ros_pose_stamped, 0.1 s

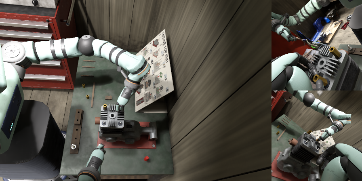R 476 -185 1081, 8 20 -98, 36 91 21, 14, tips 14 20 91, 14 58 92, 6 36 62. L 554 33 1048, -2 -4 -100, 40 91 -5, 3, tips 15 -28 90, 16 -49 92, 6 -38 53. Base. Camera 512 -331 1797, 12 51 -85, 99 -2 13
right_pose: {position: {x: 0.4755, y: -0.1850, z: 1.0814}, orientation: {x: 0.189, y: 0.976, z: 0.104, w: 0.018}}
right_gripper: {position: 0.0142}
right_thumb: {thumb_x: 0.0140, thumb_y: 0.0204, thumb_z: 0.0908}
right_index: {index_x: 0.0145, index_y: 0.0582, index_z: 0.0918}
right_middle: {middle_x: 0.0056, middle_y: 0.0363, middle_z: 0.0620}
left_pose: {position: {x: 0.5543, y: 0.0333, z: 1.0476}, orientation: {x: -0.206, y: -0.978, z: 0.024, w: 0.006}}
left_gripper: {position: 0.0031}
left_thumb: {thumb_x: 0.0149, thumb_y: -0.0278, thumb_z: 0.0900}
left_index: {index_x: 0.0159, index_y: -0.0491, index_z: 0.0924}
left_middle: {middle_x: 0.0055, middle_y: -0.0381, middle_z: 0.0526}
base: {forward: 0.0000, left: 0.0000, turn_left: 0.000}

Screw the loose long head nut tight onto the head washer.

right_pose: {position: {x: 0.4754, y: -0.1853, z: 1.0812}, orientation: {x: 0.189, y: 0.976, z: 0.104, w: 0.018}}
right_gripper: {position: 0.0140}
right_thumb: {thumb_x: 0.0143, thumb_y: 0.0199, thumb_z: 0.0907}
right_index: {index_x: 0.0145, index_y: 0.0582, index_z: 0.0917}
right_middle: {middle_x: 0.0056, middle_y: 0.0362, middle_z: 0.0620}
left_pose: {position: {x: 0.5548, y: 0.0322, z: 1.0460}, orientation: {x: -0.171, y: -0.985, z: 0.024, w: 0.006}}
left_gripper: {position: 0.0000}
left_thumb: {thumb_x: 0.0149, thumb_y: -0.0288, thumb_z: 0.0900}
left_index: {index_x: 0.0159, index_y: -0.0481, index_z: 0.0924}
left_middle: {middle_x: 0.0055, middle_y: -0.0381, middle_z: 0.0525}
base: {forward: 0.0000, left: 0.0002, turn_left: 0.001}
